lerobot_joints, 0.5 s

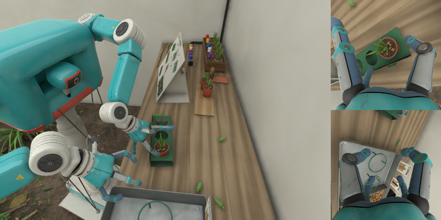R joints 52 62 -47 113 69 -61 63, 516 -208 181, 46 40 -79, 88 -18 43, 85, tips 0 -49 123, 50 0 123, 0 49 123, -50 0 123. L joints 104 4 -109 74 -99 76 41, 497 -4 101, 46 34 -82, 59 -80 1, 102, tips 0 58 123, 95 0 110, 0 -58 123, -96 0 108. Torso joints 506. Camera 728 -400 656, -32 69 -65, 91 41 -1
{"right_j1.pos": 52.0, "right_j2.pos": 62.5, "right_j3.pos": -46.7, "right_j4.pos": 113.2, "right_j5.pos": 68.8, "right_j6.pos": -61.5, "right_j7.pos": 63.4, "right_grip.pos": 68, "right_thumb_x.pos": 0.0, "right_thumb_y.pos": -49.3, "right_thumb_z.pos": 123.3, "right_index_x.pos": 49.8, "right_index_y.pos": 0.0, "right_index_z.pos": 122.8, "right_middle_x.pos": 0.0, "right_middle_y.pos": 49.4, "right_middle_z.pos": 123.2, "right_ring_x.pos": -49.5, "right_ring_y.pos": 0.0, "right_ring_z.pos": 123.2, "left_j1.pos": 104.2, "left_j2.pos": 4.0, "left_j3.pos": -108.8, "left_j4.pos": 73.9, "left_j5.pos": -99.3, "left_j6.pos": 76.2, "left_j7.pos": 40.8, "left_grip.pos": 81, "left_thumb_x.pos": 0.0, "left_thumb_y.pos": 57.6, "left_thumb_z.pos": 123.0, "left_index_x.pos": 94.8, "left_index_y.pos": 0.0, "left_index_z.pos": 109.9, "left_middle_x.pos": 0.0, "left_middle_y.pos": -57.7, "left_middle_z.pos": 123.2, "left_ring_x.pos": -96.5, "left_ring_y.pos": 0.0, "left_ring_z.pos": 108.3, "t1.pos": 506.2}

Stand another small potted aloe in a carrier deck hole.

{"right_j1.pos": 52.0, "right_j2.pos": 62.5, "right_j3.pos": -46.7, "right_j4.pos": 113.2, "right_j5.pos": 68.8, "right_j6.pos": -61.5, "right_j7.pos": 63.4, "right_grip.pos": 68, "right_thumb_x.pos": 0.0, "right_thumb_y.pos": -48.7, "right_thumb_z.pos": 122.8, "right_index_x.pos": 49.9, "right_index_y.pos": 0.0, "right_index_z.pos": 123.2, "right_middle_x.pos": 0.0, "right_middle_y.pos": 49.4, "right_middle_z.pos": 123.2, "right_ring_x.pos": -49.4, "right_ring_y.pos": 0.0, "right_ring_z.pos": 123.2, "left_j1.pos": 106.2, "left_j2.pos": 16.8, "left_j3.pos": -107.4, "left_j4.pos": 84.1, "left_j5.pos": -97.1, "left_j6.pos": 76.0, "left_j7.pos": 41.5, "left_grip.pos": 81, "left_thumb_x.pos": 0.0, "left_thumb_y.pos": 57.8, "left_thumb_z.pos": 123.0, "left_index_x.pos": 96.9, "left_index_y.pos": 0.0, "left_index_z.pos": 107.8, "left_middle_x.pos": 0.0, "left_middle_y.pos": -57.3, "left_middle_z.pos": 123.0, "left_ring_x.pos": -96.4, "left_ring_y.pos": 0.0, "left_ring_z.pos": 108.4, "t1.pos": 506.2}
